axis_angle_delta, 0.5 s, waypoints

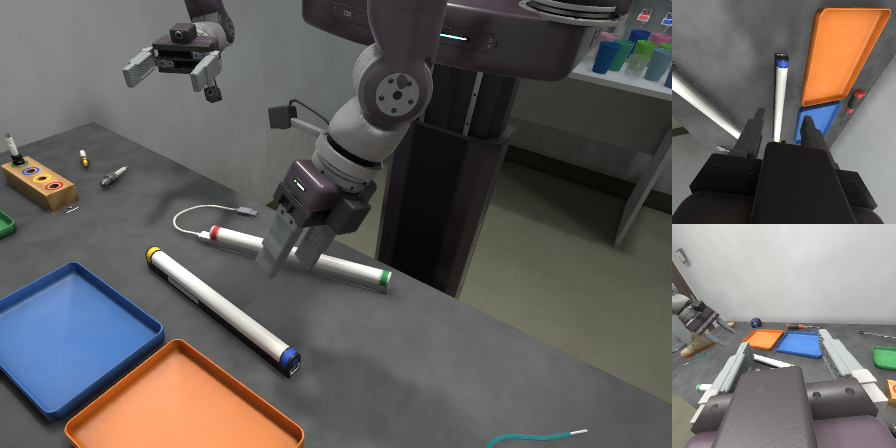R 340 -295 243, 88 47 -7, 46 -88 -4, 94. L 454 44 146, 30 -29 -91, 92 -15 35, 52. Camera 747 290 486, -67 -43 -60, -57 82 6

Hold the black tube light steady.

right position: 0.0 0.0 0.0; rotation: -0.35 -0.77 0.53 0.1
left position: 2.4 -11.1 -6.7; rotation: 0.62 0.73 0.28 26.4; gripper: 4.6
